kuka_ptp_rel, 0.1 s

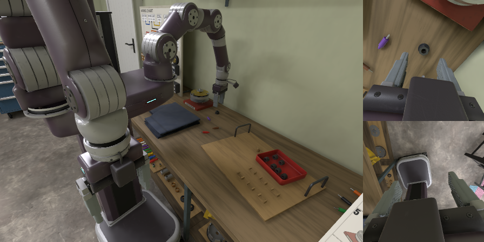R joints -3 15 26 114 0 25 3, 376 -170 236, 0 0 -100, 0 -100 0, 94. L joints 90 52 32 69 -1 28 96, 56 629 73, -1 -1 -100, -11 99 -1, 58. Torso joints 796. Base. Camera 627 -252 555, -61 60 -51, 70 72 1

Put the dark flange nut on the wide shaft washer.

L: PTP_REL {A1 0.04, A2 0.90, A3 0.00, A4 -0.60, A5 0.02, A6 -0.32, A7 1.09}
